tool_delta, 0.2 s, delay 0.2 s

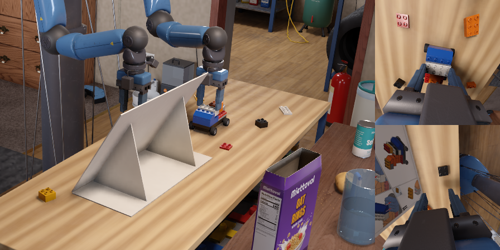R -117 718 1763, 0 100 -1, -89 0 46, 54. L 125 737 1903, 0 100 0, -88 0 48, 57. Base. Camera 1687, 3 39 92, 100 -7 0

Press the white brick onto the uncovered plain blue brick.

L500499507500500500490 B500500500
